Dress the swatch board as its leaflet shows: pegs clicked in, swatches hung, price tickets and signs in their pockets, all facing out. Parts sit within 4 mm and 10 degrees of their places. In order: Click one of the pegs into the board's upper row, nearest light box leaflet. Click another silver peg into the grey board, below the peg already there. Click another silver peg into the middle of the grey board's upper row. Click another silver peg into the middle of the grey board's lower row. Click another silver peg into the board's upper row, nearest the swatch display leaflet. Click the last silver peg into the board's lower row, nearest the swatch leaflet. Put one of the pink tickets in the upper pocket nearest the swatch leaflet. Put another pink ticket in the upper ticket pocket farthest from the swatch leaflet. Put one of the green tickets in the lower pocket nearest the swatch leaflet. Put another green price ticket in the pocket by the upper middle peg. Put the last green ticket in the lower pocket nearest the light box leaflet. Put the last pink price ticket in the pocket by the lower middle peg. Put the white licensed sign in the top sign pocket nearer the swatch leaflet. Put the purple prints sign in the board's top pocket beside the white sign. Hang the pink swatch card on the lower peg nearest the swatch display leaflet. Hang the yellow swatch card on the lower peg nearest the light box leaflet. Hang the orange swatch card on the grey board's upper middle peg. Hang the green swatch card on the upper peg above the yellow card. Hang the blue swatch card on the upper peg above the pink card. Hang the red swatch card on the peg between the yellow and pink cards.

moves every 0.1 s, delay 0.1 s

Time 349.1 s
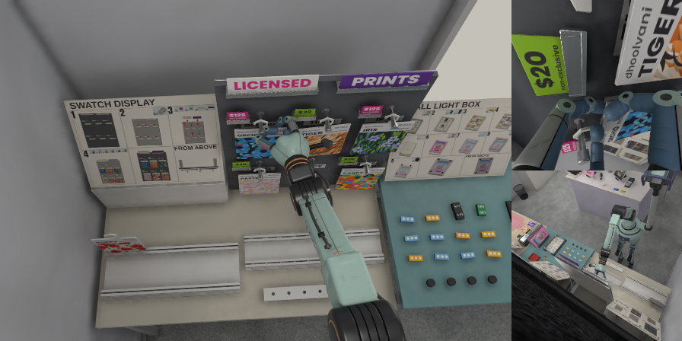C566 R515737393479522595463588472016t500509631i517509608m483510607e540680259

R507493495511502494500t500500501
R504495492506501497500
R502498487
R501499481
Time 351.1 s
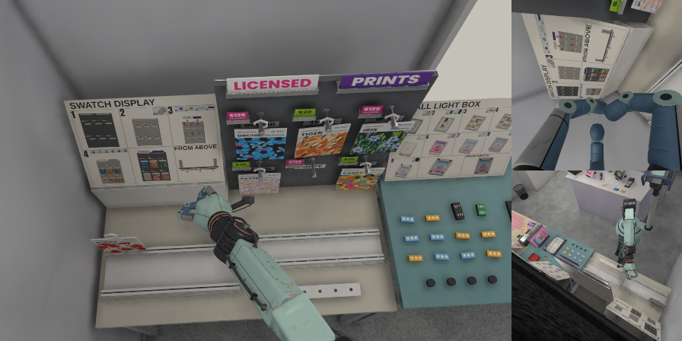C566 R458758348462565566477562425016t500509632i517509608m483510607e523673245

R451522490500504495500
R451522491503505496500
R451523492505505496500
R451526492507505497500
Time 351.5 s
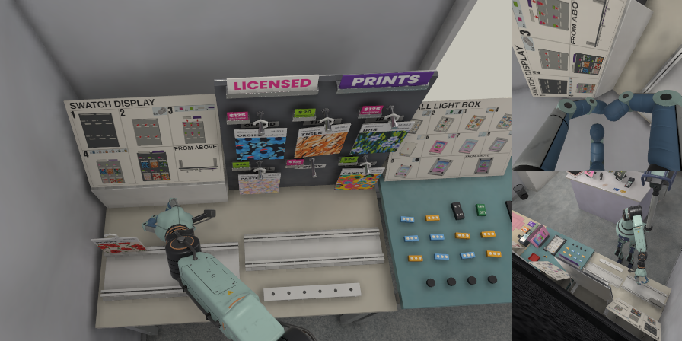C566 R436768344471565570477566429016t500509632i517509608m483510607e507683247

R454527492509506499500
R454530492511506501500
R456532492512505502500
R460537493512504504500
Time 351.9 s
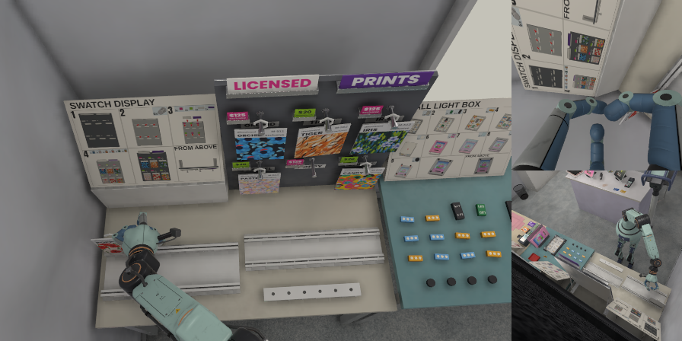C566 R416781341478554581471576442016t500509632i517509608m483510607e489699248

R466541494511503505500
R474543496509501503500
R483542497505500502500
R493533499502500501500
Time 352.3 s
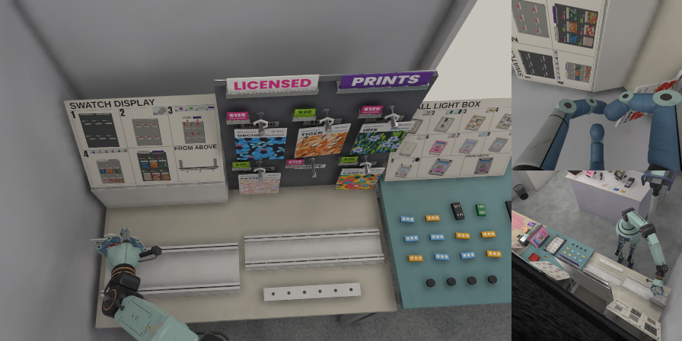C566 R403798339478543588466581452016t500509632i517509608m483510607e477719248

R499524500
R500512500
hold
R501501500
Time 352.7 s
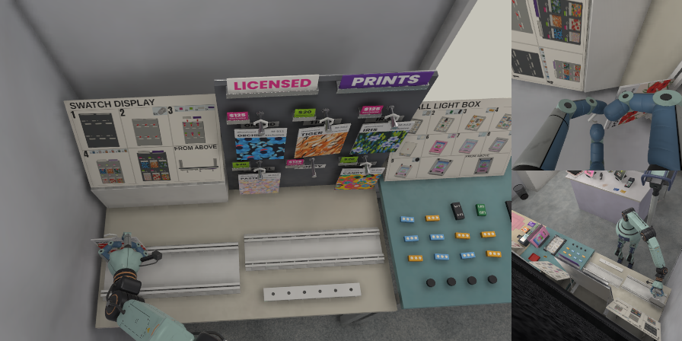C566 R403805339478542588466581453016t500509632i517509608m483510607e475725249

R501501500
Rt500497502
Rt500489508
hold
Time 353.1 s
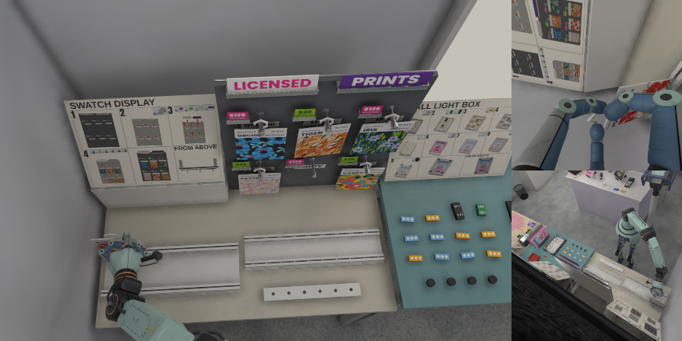C566 R403805339478542588466581453014t500506635i517509608m483510607e475724249

hold
Rt500497502
hold
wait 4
R498504505
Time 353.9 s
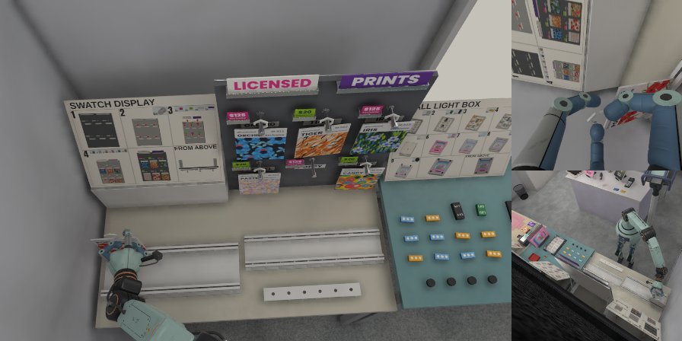C566 R403805339478542588466581453012t500498640i517509608m483510607e475724249

R497510509
R496517510501501500500
R496522508
R497520506
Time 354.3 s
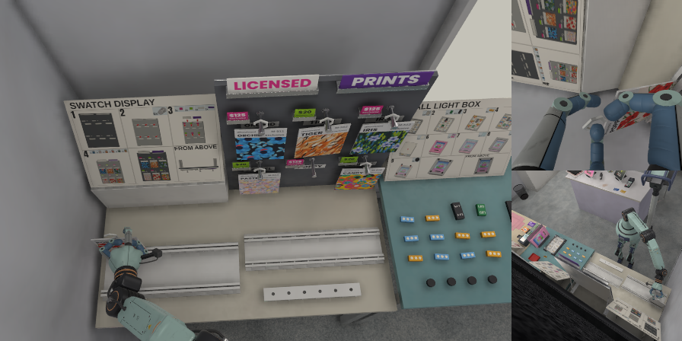C566 R402811342479542588466582453012t500498640i517509608m483510607e474734250

R498514504
R499506502
hold
hold
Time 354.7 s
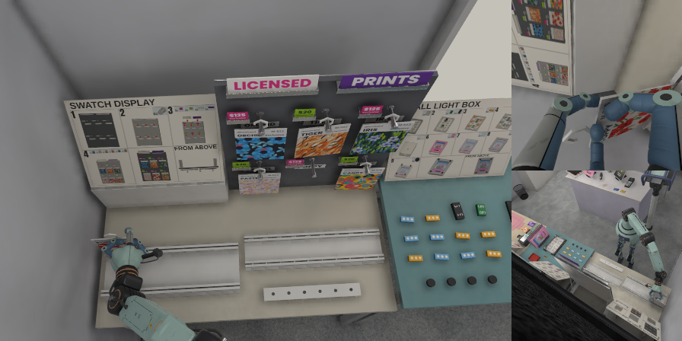C566 R401816344479541589466582454012t500498640i517509608m483510607e474738251

Rt500510493
Rt500517488
Rt500516489
Rt500511491
R500501500t500507492
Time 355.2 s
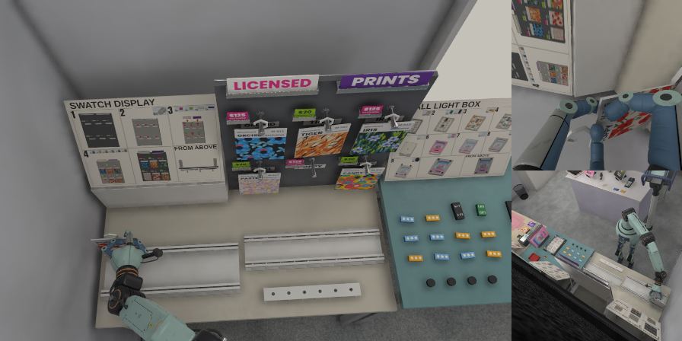C566 R401816344479541589466582454018t500512632i517510608m484510607e474738251

R500501500t500508492
Rt500509491
Rt500510490
hold
Rt500510489
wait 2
R499494500
R499486501
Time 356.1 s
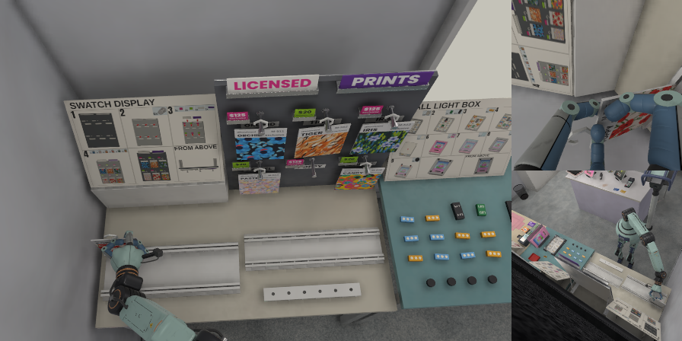C566 R401815343479541588466582454020t500514631i517511608m483511607e474737251

R500478501
R502474501
R505468501499501500500
R512466502498501499500
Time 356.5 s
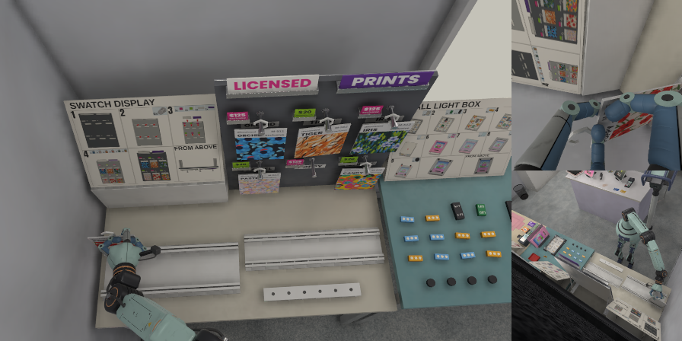C566 R401805344479541589466582454021t500514631i517511608m484512607e476728250

R526468503495500497500
R540474504491499495500
R549481504488497493500
R553489504486496493500
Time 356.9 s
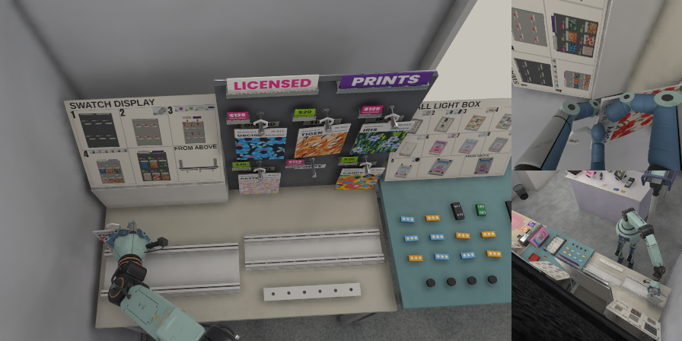C566 R415793345480550584470579446021t500514631i517511608m484512607e486708252

R554495505486496494500
R554498505486496496500
R554501504486496498500
R554503504488496499500
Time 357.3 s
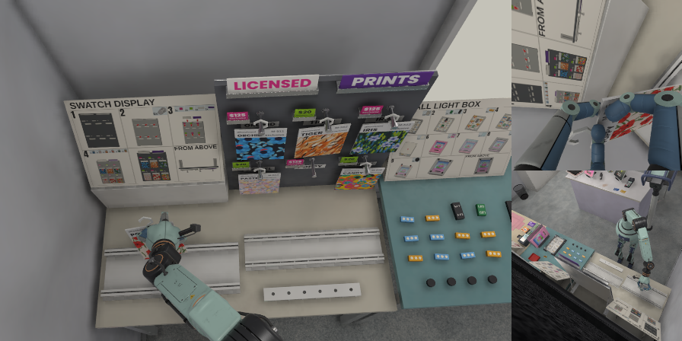C566 R438791347479567571480568430021t500514631i517511608m484512607e502693255

R555504504489496501500
R555506504491497502500
R554507504493498504500
R554508504494498505500
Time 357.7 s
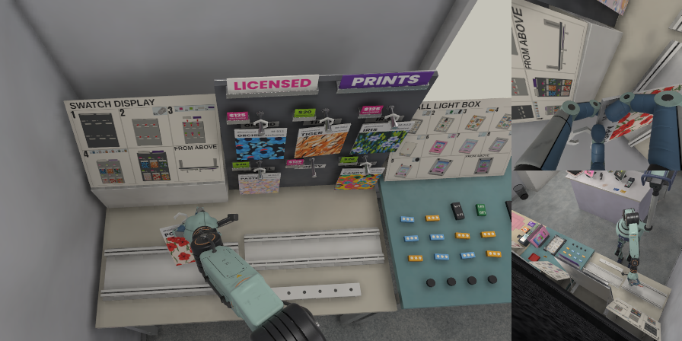C566 R462793348474576559483557420021t500514631i517511608m484512607e516687258

R553508504496498505500
R554510504497500506500
R554510504500501506500
R554509505502501506500
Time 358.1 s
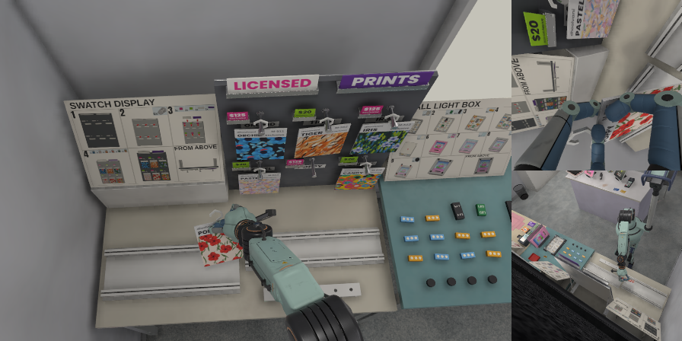C566 R486797350467577555480551416021t500514631i517511608m484512607e530685262

R553509506504502505500
R553510507505503505500
R551509508507504504500
R551510509508505503500
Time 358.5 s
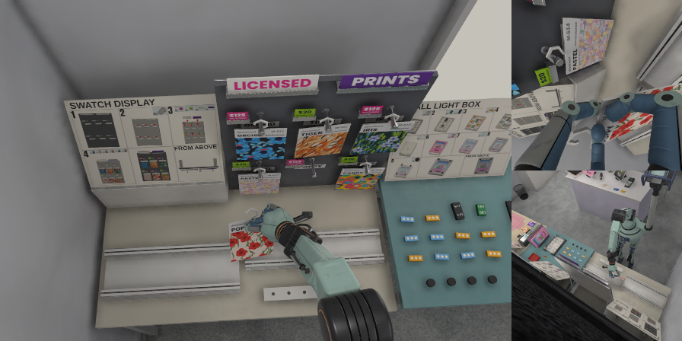C566 R509801353463570561473554421021t500514631i517511608m484512607e542686266

R550510510510506502500
R550510512512506500500
R550510515513506498500
R549510519514507497500
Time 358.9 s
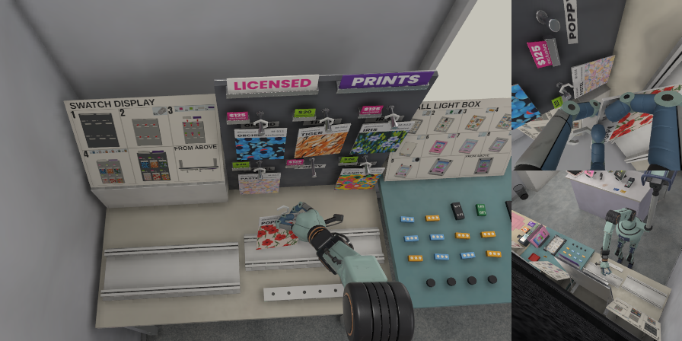C566 R532805359467558574466566433021t500514631i517511608m484512607e552693272

R544510525513507496500
R538509530512506496500
R526507535511504497500
R514504535509502498500
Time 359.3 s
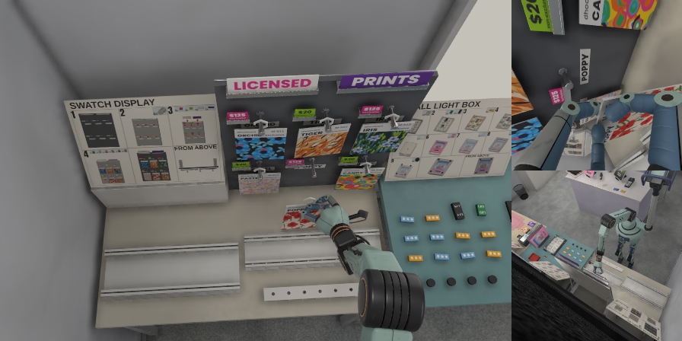C566 R551808371477545586464579450021t500514631i517511608m484512607e559704279

R505501528505501498500
R499500519502501499500
R498500510
hold
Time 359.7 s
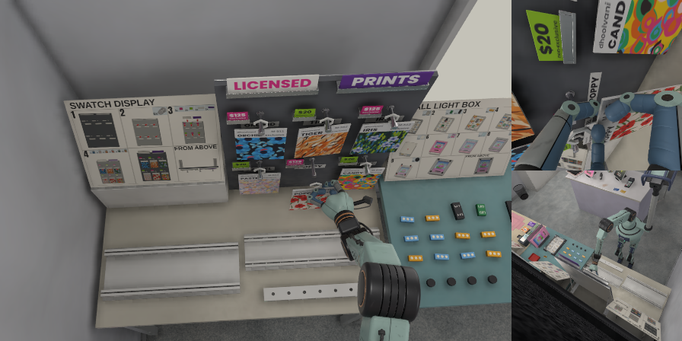C566 R553809382479539589466583456021t500514631i517511608m484512607e559710281

hold
hold
hold
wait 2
R499500508501500501500t500499500i500499500m500499500
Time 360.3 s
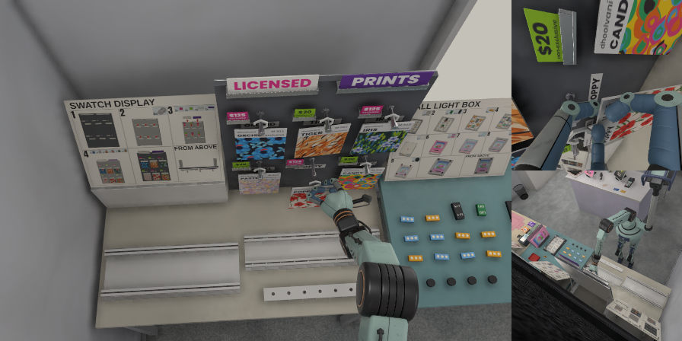C566 R553809382479539590465583456021t500514631i517511608m484512607e559710281

R499500516
R499501519501501500500t500498500
R499500519
R499500519500500500500t500501499
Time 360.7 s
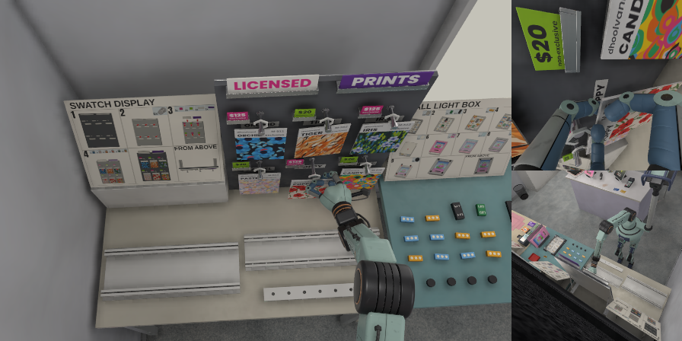C566 R553809390480538590465583457018t500512632i517510607m484511606e559714283

R499501517t500503497
R500501512
R500502508
R500503504
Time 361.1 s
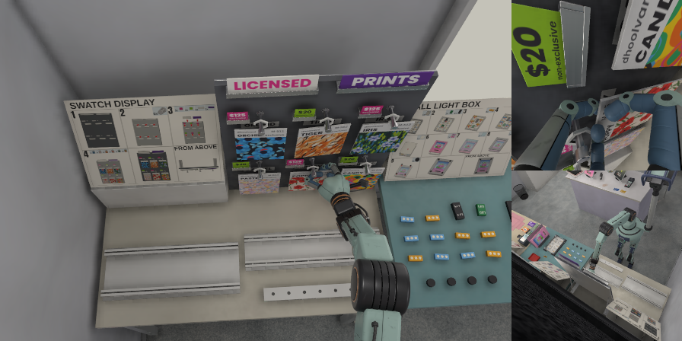C566 R552809396480538590465583457019t500512631i517510607m484511606e558718285

R500504501
Rt500504497
hold
R500500500
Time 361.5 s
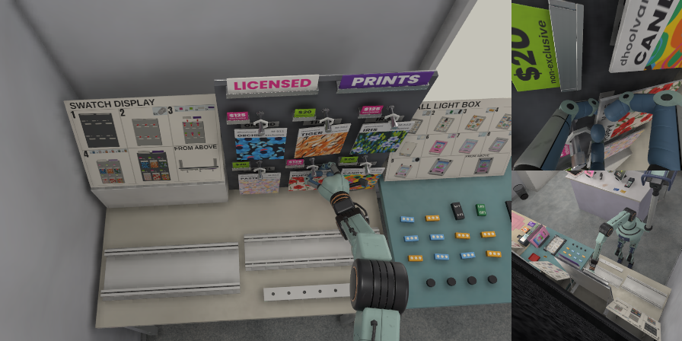C566 R552810396480538590465583457019t500513631i517510607m484511606e558719285

Rt500504497
Rt500495505
hold
Rt500494505
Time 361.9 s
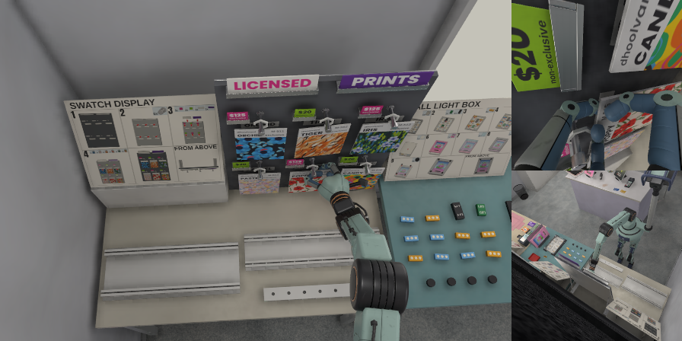C566 R552810396480538590465583457017t500510635i517510607m483511606e558719285

hold
Rt500497501
Rt500497501
hold
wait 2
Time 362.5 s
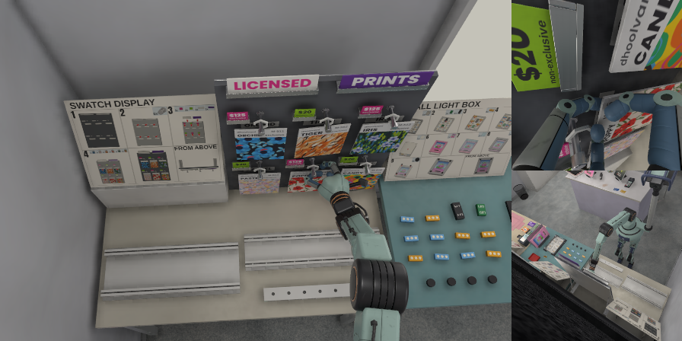C566 R552810396480538590465583457014t500504638i517510607m483511606e558719285

hold
R503496500503501495500t500504496
R506492499507501491500
R508490498508502489500t500503496
R509489498509502488500t500502497
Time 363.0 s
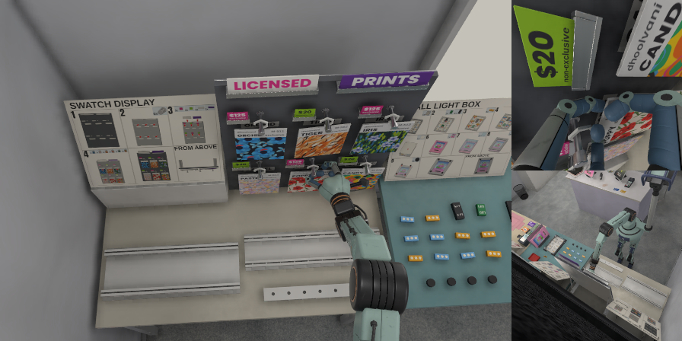C566 R555807396485533593474590464016t500508634i517510607m483511606e558718285

R508490498508501490500
R507492496506501492500
R505495491503501495500
R502498487
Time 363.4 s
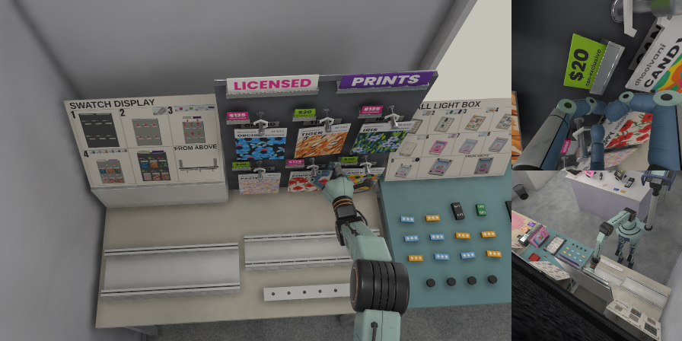C566 R558804393490526596485595473017t500509632i517510607m483511606e558716284

R501499484
R501499480t500499501
R501500470
R501501462
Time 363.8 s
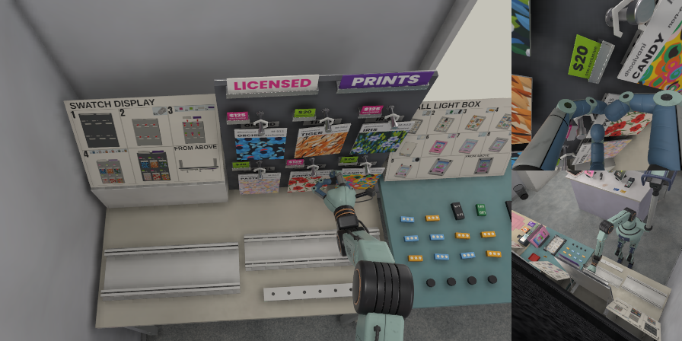C566 R558804384490526596485595473016t500509633i517510607m483511606e559711282

R502500459
R502500458
R502500459
R502500463
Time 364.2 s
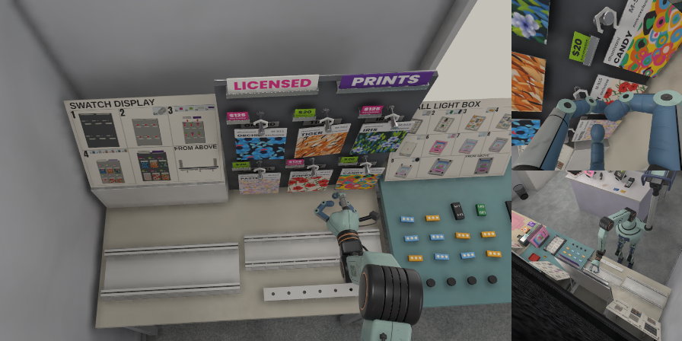C566 R559804365491526596485595473016t500508633i517510607m483511606e560705279

R502501470
R501500480
R500500491
hold
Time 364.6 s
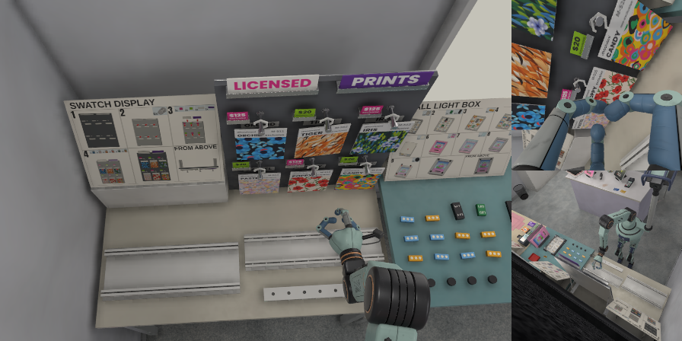C566 R560804356490526596485595473016t500508633i517510607m483511606e561702277

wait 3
Ri500500501m500500501
Rt500489507i503501511m497501511
Rt500464518i517510531m483509532
Rt500434518i539523538m460522539
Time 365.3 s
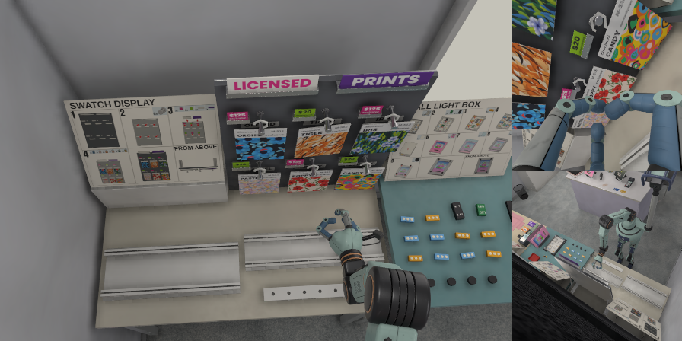C566 R560804356490526596485595473017t500497640i520511619m480512619e561703277

Rt500431510i548528528m451527529
Rt500445498i536521511m463521511
Rt500468493i519511500m480511500
Ri508505498m492505498
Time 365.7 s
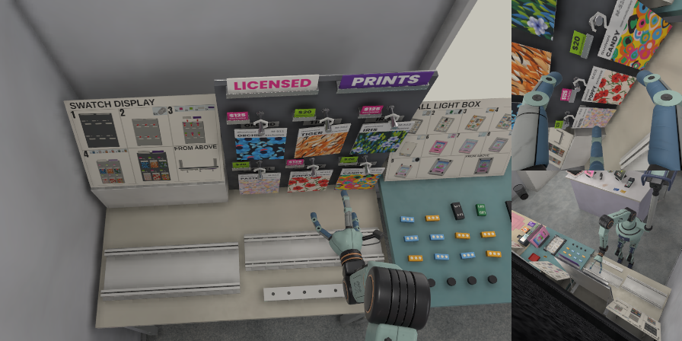C566 R560804356490526596485595473137t500424649i566538648m433539648e561703277

hold
hold
Rt500499500
hold
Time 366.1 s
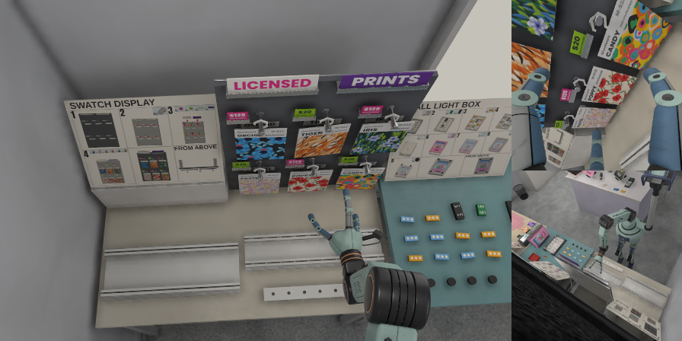C566 R560804356490526596485595473142t500418646i571541646m429541646e561703277

hold
hold
hold
hold
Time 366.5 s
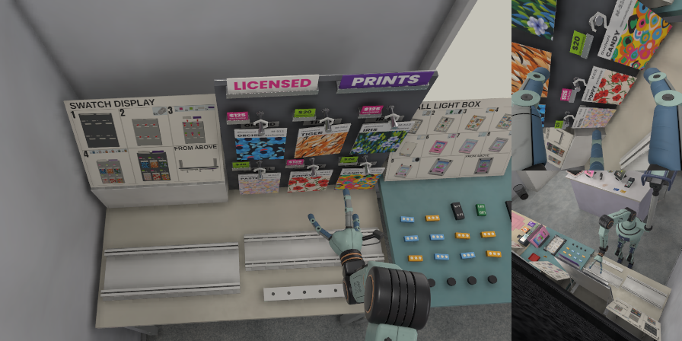C566 R560804356490526596485595473142t500418646i571541646m429541646e561703277

hold
hold
hold
hold
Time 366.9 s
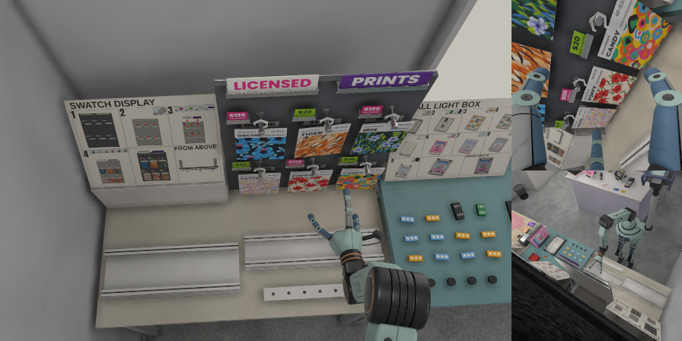C566 R560804356490526596485595473142t500418646i571541646m429541646e561703277

done
